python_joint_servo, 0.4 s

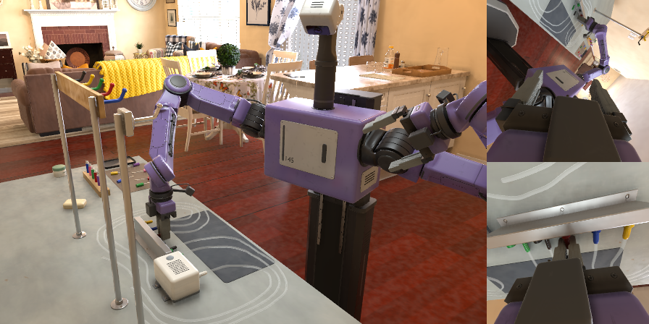R joints 128 50 30 112 -59 -65 76, 465 -284 34, 1 0 -100, -24 -97 0, 9. L joints 151 104 73 120 111 121 -156, 293 295 403, 1 -84 -54, 32 -51 80, 94. Torso joints 691. Base. Camera 1107 625 674, -70 -63 -35, -67 74 0
right.servo_j([2.235, 0.876, 0.517, 1.951, -1.031, -1.130, 1.330])
right.gripper.move(0.009)
left.servo_j([2.627, 1.824, 1.279, 2.092, 1.944, 2.111, -2.724])
left.gripper.move(0.094)
torso.move(0.691)
base.move(0.000, 0.000, 0.000)

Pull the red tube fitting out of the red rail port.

right.servo_j([2.193, 0.858, 0.497, 1.965, -1.078, -1.072, 1.347])
right.gripper.move(0.024)
left.servo_j([2.627, 1.823, 1.278, 2.092, 1.944, 2.111, -2.724])
